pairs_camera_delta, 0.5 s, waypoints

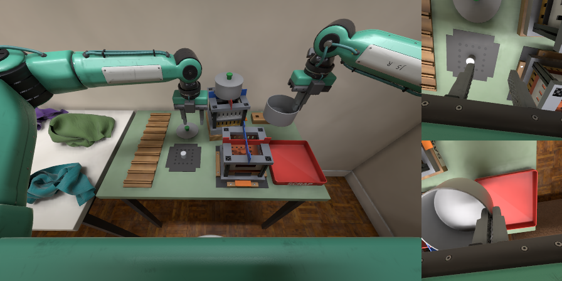R 304 -120 541, 0 63 77, 100 1 0, 4. L -66 -74 586, 0 63 77, 100 1 -1, 52. Base. Head 0 50. Camera 576, 0 -64 -77

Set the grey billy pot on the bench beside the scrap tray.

R: position x=+87 y=-12 z=+93 rotation rx=+0.4 ry=+0.1 rz=-0.1 grip=-4 | L: position x=+79 y=+35 z=-86 rotation rx=-0.3 ry=+0.1 rz=-0.1 | base forward=+0 left=+0 turn_left=+0.0
